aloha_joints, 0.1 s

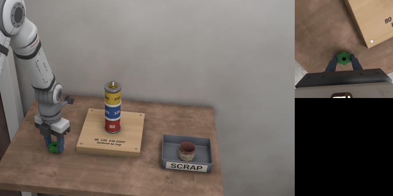R joints 11 37 122 0 22 -166, 495 -81 804, 0 0 -100, -42 -91 0, 42. Torso joints 489. Camera -427 -406 1695, 81 2 -58, 6 -100 6
[0.185, 0.642, 2.121, 0.001, 0.376, -2.898, 0.38, 0.489]

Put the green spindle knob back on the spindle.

[0.187, 0.624, 2.124, 0.001, 0.391, -2.900, 0.30, 0.489]
